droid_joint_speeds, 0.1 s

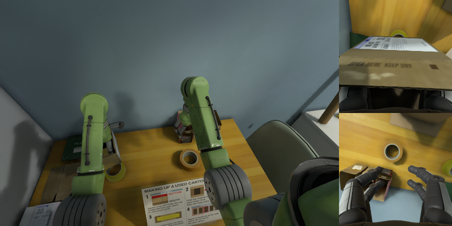R joints 2 -16 91 41 110 159 9, 499 -209 260, 0 0 -100, -18 98 0, 55, tips 18 -36 147, 18 36 147, -18 36 146, -18 -35 146. L joints -9 -4 73 49 65 -165 90, 525 166 243, 1 16 -99, -98 -17 -4, 106, tips 18 62 149, 18 -60 152, -18 -60 152, -18 62 151. Torso joints 739. Base. Camera 112 -20 836, 66 -17 -73, -25 -97 0

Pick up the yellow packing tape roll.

[0.01, 0.02, -0.02, -0.01, 0.01, -0.01, 0.00, 0.56, 0.000, 0.000, 0.000, 0.000, 0.000, 0.000, 0.000, 0.000, 0.000, 0.000, 0.000, 0.000, -0.01, 0.02, -0.02, -0.01, -0.01, 0.00, 0.00, 0.00, 0.000, 0.000, 0.000, 0.000, 0.000, 0.000, 0.000, 0.000, 0.000, 0.000, 0.000, 0.000, 0.000, -0.047, 0.013, 0.60]
